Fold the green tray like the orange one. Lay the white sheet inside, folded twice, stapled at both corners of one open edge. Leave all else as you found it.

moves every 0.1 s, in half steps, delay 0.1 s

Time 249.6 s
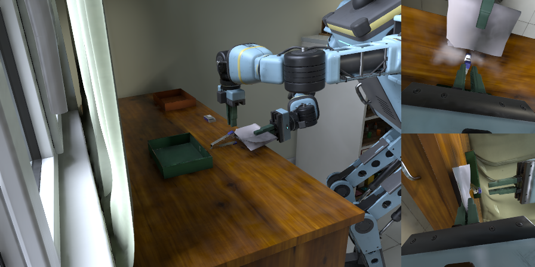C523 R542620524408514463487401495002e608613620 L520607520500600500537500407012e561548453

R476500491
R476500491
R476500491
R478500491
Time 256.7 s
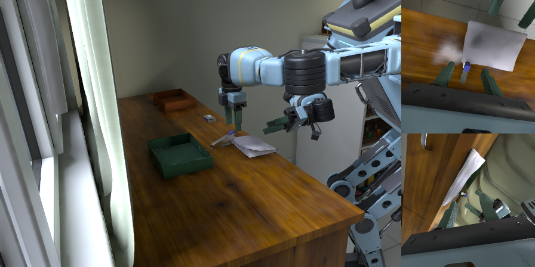C523 R549612517405518475508437423050e601611608 L521608520500600500536500407053e561549453

R457524484571466493500e436438510 L496490499500500500466
R457524484571466493500e435434503 L498492499
R456526486572466491500e438430494
R468524488556472493500e455444489
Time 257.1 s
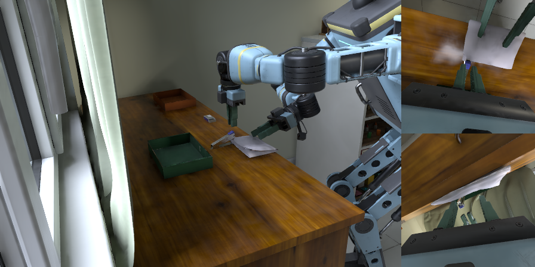C523 R540617514413537467528483406050e587598610 L521607520500600500537500407012e561548453

R485520494527486497500
R498522499
R500520500
R500516500
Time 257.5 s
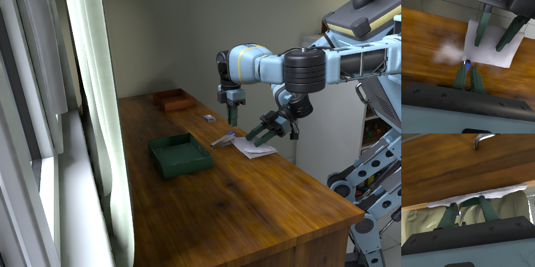C523 R537621513417545467537500407050e582592608 L521607520500600500537500407012e561548453

hold
hold
hold
R502496501
R499480504501500496490
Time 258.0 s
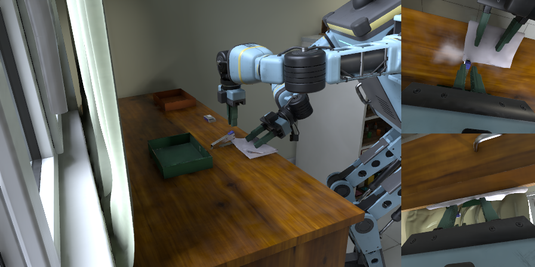C523 R537622513417544467537500407050e582592608 L521607520500600500537500407012e561548453

R480462514501500498490
R463454529500500500490
R457452535500500500470
R457456535500500500470 L496504499500500500488
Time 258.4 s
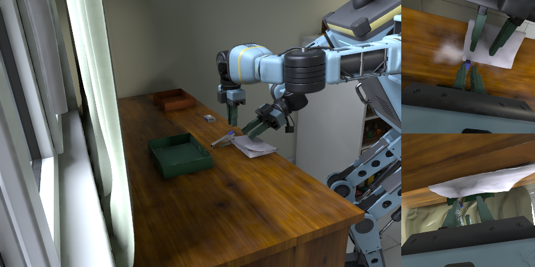C523 R532614517417545467537500407031e580588611 L521607520500600500537500407012e561548453

R469470520 L480524490
R481486504500500500491 L465544485
R489496496 L476546489
R487498495 L496536499
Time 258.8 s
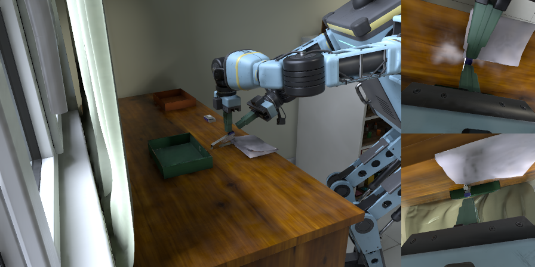C523 R526609520417546467537500407000e578584616 L516613518501600500537500407000e561551454

R481512493 L506528502
R476528489 L506528502
R482536491 L502518501
R491532496
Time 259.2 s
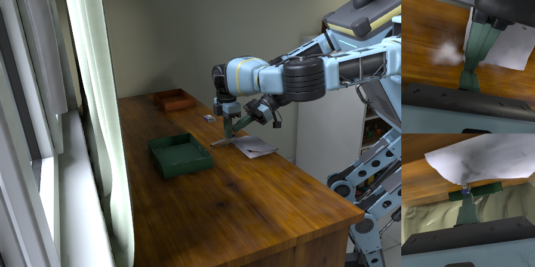C523 R522612518417545467537500407000e577584614 L517617518500600500537500407000e561554454

R497520501
hold
hold
R499518502 L500518500
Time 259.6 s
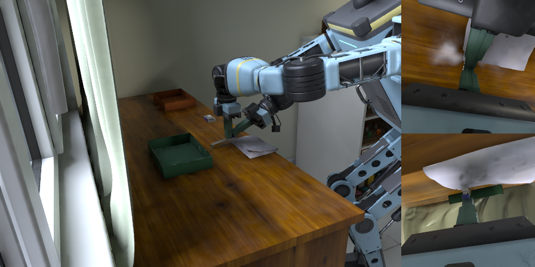C523 R521615518417544467537500407000e578586613 L517617518500600500537500407000e561554454

R499524502 L500524500
R499532502 L500528500
R499536502 L500530500
R497536501 L500530500
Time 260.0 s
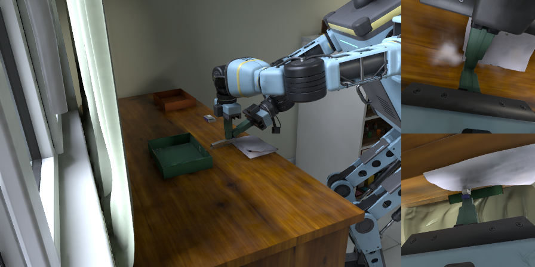C523 R522615518416543467537500407000e579586613 L517618518500600501537501407000e561554455

hold
hold
hold
R497536503 L498530499
R497542503 L498534499
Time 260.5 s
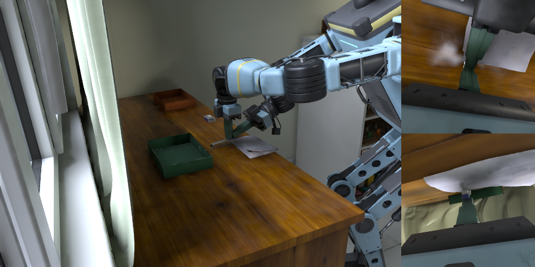C523 R522616518416542467537500407000e579587613 L517618518500600501537501407000e561555455

hold
L498532499
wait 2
R497542503 L498536499
R497546503 L498538499
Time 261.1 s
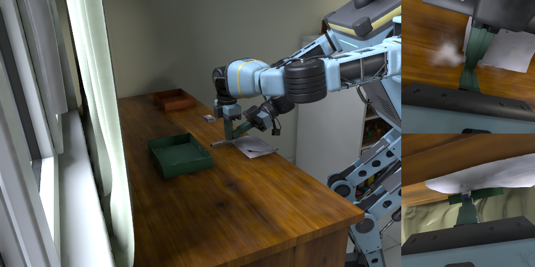C523 R522616518415541466537500407000e580588613 L517619518500600501537501407000e561555455

hold
hold
R497518503 L498518499
R500488504 L499496497e500490496
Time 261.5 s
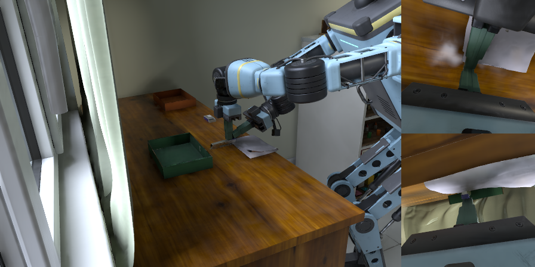C523 R522616518415540466537500407000e580588613 L517619518500600501537501407000e561555455

R517462511 L493474495e497474497
R541454511502500494525 L489460494499500502530e496472500
R550484491 L479460492
R550526463501500498540 L468472488500500500540
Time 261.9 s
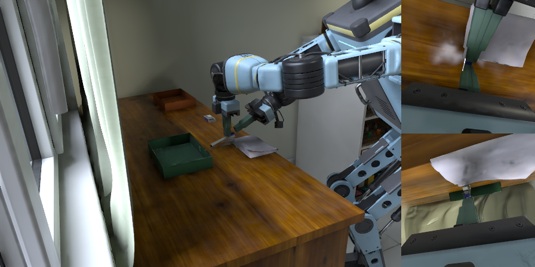C523 R525610520417545467537500407004e578585615 L515614517500600500536500407000e560551454

R551548449500500500532 L457506484500500500500
R547548454 L455536483
R530538471 L470562489
R510528491 L489572496
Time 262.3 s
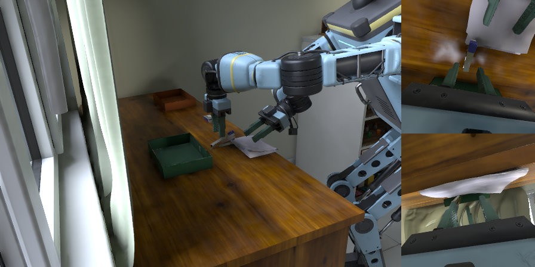C523 R536617511417545467537500407050e581591607 L508614514500600500537500407040e560552457

R500522500 L500552500
R499520502
R500512500
L500500500
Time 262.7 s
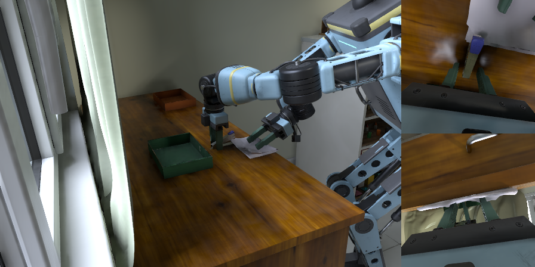C523 R537622509417545467537500407050e582593605 L506623514500600500536500407040e560557459

hold
L498502499500500500482
hold
hold
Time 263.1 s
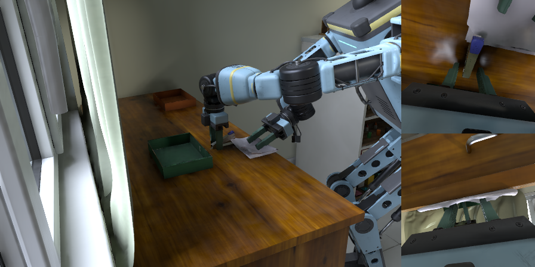C523 R537622509417544467537500407050e582593605 L506623514500600500536500407036e560557459

hold
L500502500500500500489
hold
hold
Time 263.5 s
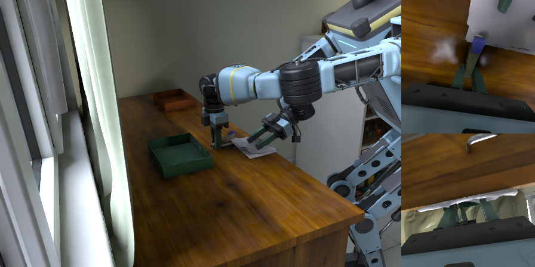C523 R537622509417544467537500407050e582594605 L506623514500600500536500407017e560557459

hold
L500500500500500500493
hold
hold
L500500500500500500504
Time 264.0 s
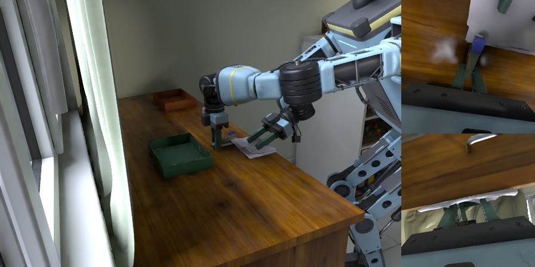C523 R537622509417544467537500407050e582594605 L506623514500600500536500407016e560557459

hold
hold
hold
R492506521e495490518
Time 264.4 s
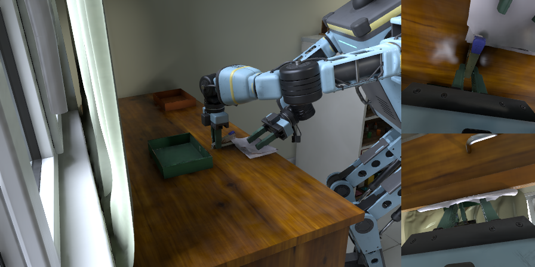C523 R537622509417544467537500407050e582594605 L506623514500600500536500407016e560557459

R483506540
R476506553
R478506554
R478506552
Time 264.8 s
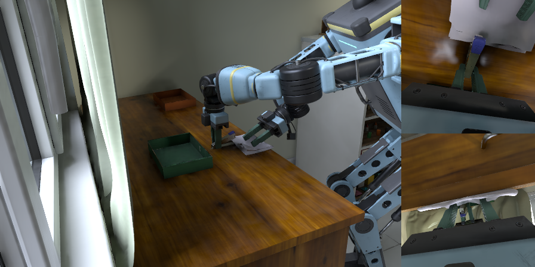C523 R534622517417544467537499407050e582591612 L506623514500600500536500407016e560557459

R478506552
R476506553
R476506553
R478506554
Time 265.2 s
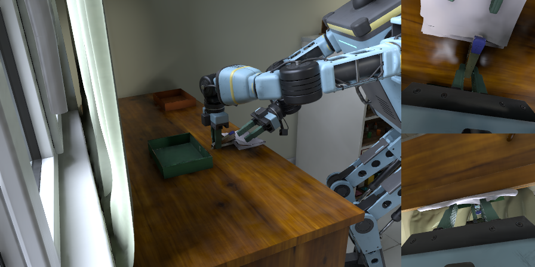C523 R530622527417545467537499407050e583589621 L506623514500600500536500407016e560557459

R480506548
R486506531
hold
hold
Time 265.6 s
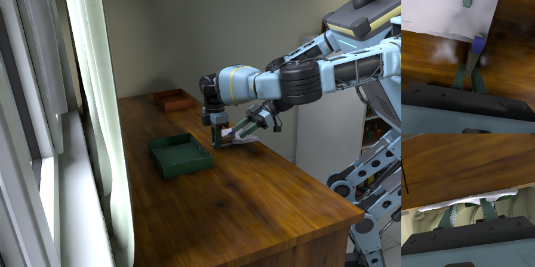C523 R526622535417545467537499407050e584587629 L506623514500600500536500407016e560557459

hold
L500502500500500500524
hold
hold
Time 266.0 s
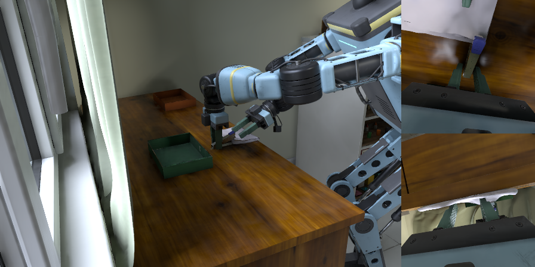C523 R526622535417545467537499407050e584587629 L506623514500600500536500407033e560557459

L498500499
hold
hold
R499498504 L501482503
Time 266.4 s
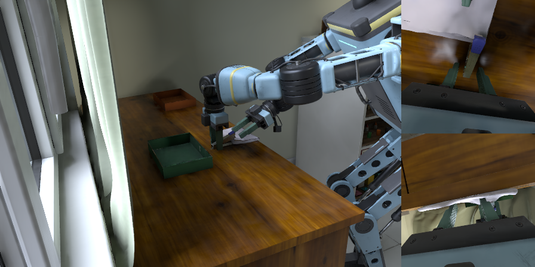C523 R526622535417545467537499407050e584587629 L506623514500600500536500407040e560557459

R499486504 L506450502
R502464490503500499490 L517430506500500500480e497460484
R509444465500500500490 L537434514
R509444442500500500460 L539456515
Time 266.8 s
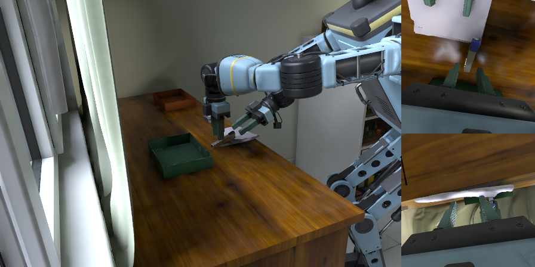C523 R527617534417545467537500407043e583585629 L509613515499600500536500407030e560552457

R502460426 L521480506
R499478435
R499492468
hold
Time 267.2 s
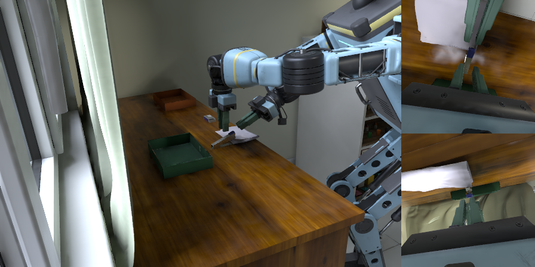C523 R527609520417546467537500407010e578583617 L513609516500600500537500407020e560549454

hold
R500500500
hold
hold
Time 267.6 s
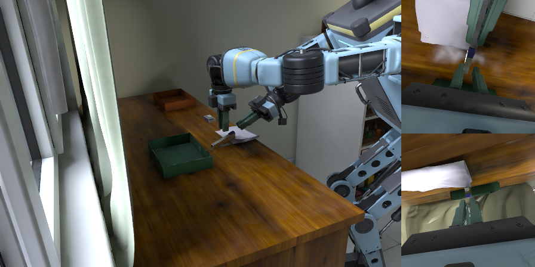C523 R527610520417545467537500407010e577583616 L513609516500600500536500407020e560549455

hold
R503508531500500500521
R505520560500500500540e517498558
R505540566500500500534e523506562
R504550551e525514546
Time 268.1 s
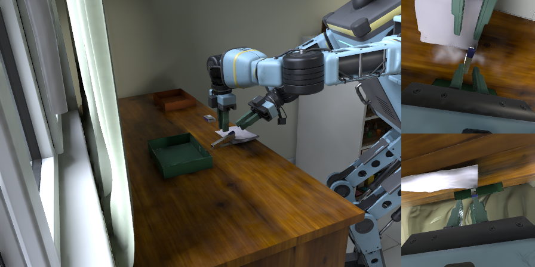C523 R528611527417546467537500407031e579583622 L513609516500600500536500407020e560549455

R502546529
R498528510 L500500500
R500522500
R500520500
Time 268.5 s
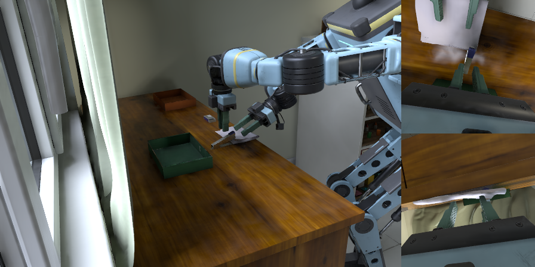C523 R528620534417545467537500407051e583586628 L513609516500600500536500407020e560549455

R500512500
hold
R495506496
R492506493
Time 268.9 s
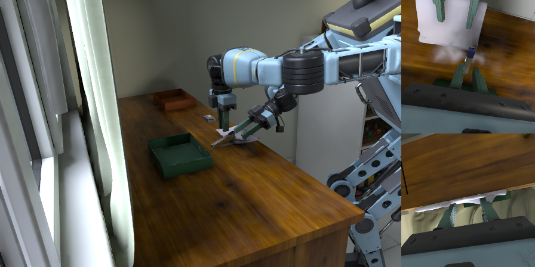C523 R528622534417545467537500407051e584587628 L513609516500600500536500407020e560549455

R491506495
hold
hold
hold
